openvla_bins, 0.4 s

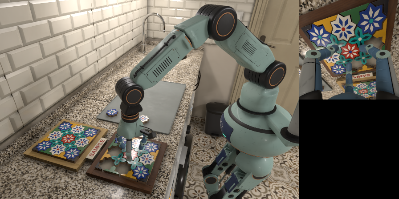R -69 189 752, -2 86 52, -89 21 -40, 60, tips 0 -38 147, 33 19 147, -33 19 147. Base. Camera 596, 3 -86 -51

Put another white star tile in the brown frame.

137 96 167 127 147 140 112 128 128 128 128 128 128 128 128 128 128 128 128
